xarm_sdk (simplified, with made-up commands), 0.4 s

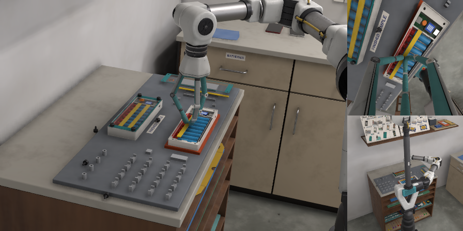R 494 -223 54, -1 0 -100, -100 -4 1, 2, tips 0 -11 199, 5 3 200, -5 3 199. Base. Camera 109 1169 757, 27 -86 -43, -94 -33 7
arm.set_servo_cartesian([493.7, -223.4, 53.9, 179.7, 0.1, -87.6])
arm.set_gripper_position(12)
arm.move_thumb(0.0, -10.8, 199.3)
arm.move_index(5.1, 3.4, 200.1)
arm.move_middle(-4.8, 3.5, 199.4)
base.move(0.0, 0.0, 0.0)

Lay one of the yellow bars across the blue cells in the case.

arm.set_servo_cartesian([493.8, -224.8, 47.2, 180.3, 0.3, -87.1])
arm.set_gripper_position(0)
arm.move_thumb(0.0, -5.7, 197.8)
arm.move_index(-0.5, -0.3, 197.6)
arm.move_middle(0.7, 0.2, 197.2)
base.move(0.2, 0.0, 0.0)
